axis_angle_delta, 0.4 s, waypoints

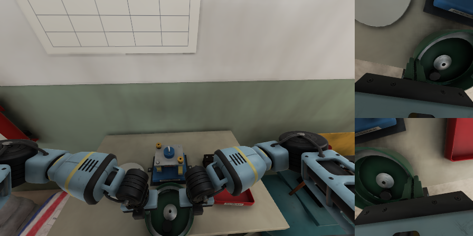R 277 -75 63, 1 -1 -100, 2 -100 1, 4. L 273 112 63, 0 0 -100, 3 -100 0, 4. Base. Camera 119 -4 624, 80 -4 -60, -4 -100 0

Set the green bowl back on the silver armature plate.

right position: 3.9 0.2 15.1; rotation: 0.61 0.78 0.11 0.1; gripper: 0.0
left position: 3.9 0.0 15.1; rotation: 0.20 -0.73 -0.65 0.6; gripper: 0.0
base: 0.0 0.0 0.0
